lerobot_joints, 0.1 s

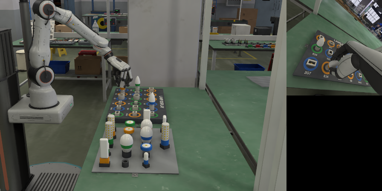R joints -43 2 126 -62 48 80, 489 261 92, 0 1 -100, 97 -24 0, 26, tips 21 43 176, 33 90 178, 9 90 178, -14 60 80, -31 59 72. Torso joints 418. Base. Camera 678 -1632 662, -3 95 -32, 100 3 1
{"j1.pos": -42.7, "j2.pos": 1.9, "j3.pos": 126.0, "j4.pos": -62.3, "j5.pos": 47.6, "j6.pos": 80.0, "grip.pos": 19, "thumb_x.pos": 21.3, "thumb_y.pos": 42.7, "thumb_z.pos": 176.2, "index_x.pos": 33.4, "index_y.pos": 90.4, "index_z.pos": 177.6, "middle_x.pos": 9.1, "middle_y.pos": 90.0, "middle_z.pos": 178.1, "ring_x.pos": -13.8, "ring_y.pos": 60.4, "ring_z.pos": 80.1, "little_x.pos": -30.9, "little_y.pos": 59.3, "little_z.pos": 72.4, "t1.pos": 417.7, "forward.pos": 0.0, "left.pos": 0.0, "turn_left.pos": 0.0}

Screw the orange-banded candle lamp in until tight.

{"j1.pos": -46.3, "j2.pos": 9.8, "j3.pos": 116.3, "j4.pos": -63.4, "j5.pos": 69.9, "j6.pos": 91.1, "grip.pos": 8, "thumb_x.pos": 22.2, "thumb_y.pos": 64.7, "thumb_z.pos": 169.3, "index_x.pos": 32.2, "index_y.pos": 80.9, "index_z.pos": 174.7, "middle_x.pos": 8.7, "middle_y.pos": 78.7, "middle_z.pos": 173.7, "ring_x.pos": -14.4, "ring_y.pos": 60.1, "ring_z.pos": 80.2, "little_x.pos": -30.4, "little_y.pos": 59.3, "little_z.pos": 72.3, "t1.pos": 417.9, "forward.pos": 0.0, "left.pos": 0.1, "turn_left.pos": 0.0}
